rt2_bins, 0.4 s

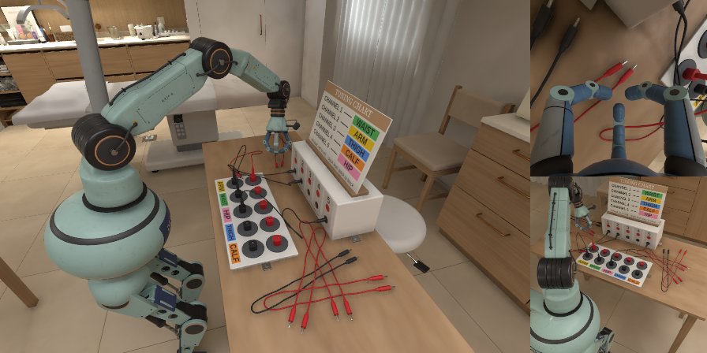R 502 240 44, -12 -35 -93, -97 -14 18, 21, tips 0 -18 133, 16 9 133, -16 10 133. Base. Camera 232 -704 612, 18 80 -57, 97 -24 -2

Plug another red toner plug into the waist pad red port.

0 138 110 105 123 122 101 218 128 128 128 128 128 128 128 128 128 128 128 128
